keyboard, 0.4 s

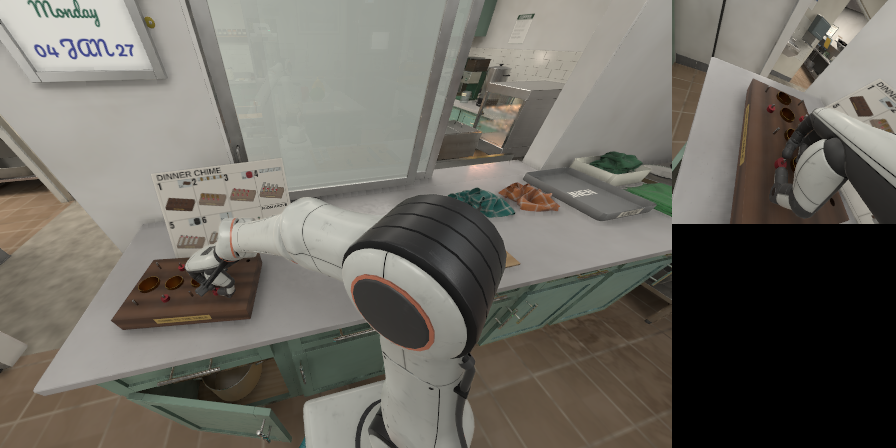R -355 581 393, -6 100 2, -93 -6 37, 8, tips 25 44 155, 25 85 157, 9 63 96, -14 59 86, -30 57 77. Base. Camera 1563, 0 64 77, 100 0 0

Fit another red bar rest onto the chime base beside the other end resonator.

> d41 r30 w11 e2 z22 thumb -1 -13 2 index -2 15 0 middle 0 1 6 ring 0 0 3 little 0 0 5
